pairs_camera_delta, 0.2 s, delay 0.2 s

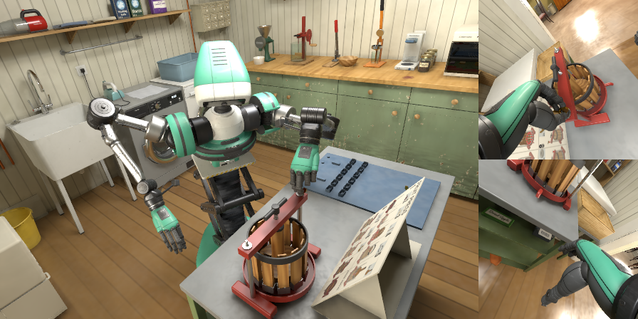R -239 296 1083, 10 86 50, 62 34 -71, 96, tips 15 -12 123, 21 105 125, 4 106 125, -12 107 122, -28 104 102. L 185 85 889, 12 85 52, 43 -51 74, 8, tips 17 -32 124, 24 -54 126, 6 -56 124, -10 -43 56, -22 -41 51. Base. Camera 808, -10 -86 -50

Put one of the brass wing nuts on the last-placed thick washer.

R: position x=+1 y=+1 z=+0 rotation rx=+0.1 ry=+0.0 rz=+0.0 thumb thumb_x=+0 thumb_y=+0 thumb_z=+0 index index_x=+0 index_y=+1 index_z=+0 middle middle_x=+0 middle_y=+0 middle_z=+0 ring ring_x=+0 ring_y=+0 ring_z=+0 little little_x=+0 little_y=+0 little_z=+0 | L: position x=+3 y=+8 z=+2 rotation rx=+0.3 ry=+3.1 rz=+1.9 grip=-8 thumb thumb_x=-3 thumb_y=-17 thumb_z=-6 index index_x=-2 index_y=+8 index_z=-3 middle middle_x=+0 middle_y=+4 middle_z=-2 ring ring_x=+0 ring_y=+1 ring_z=+0 little little_x=+0 little_y=+0 little_z=+0 | base forward=+0 left=+0 turn_left=+0.0
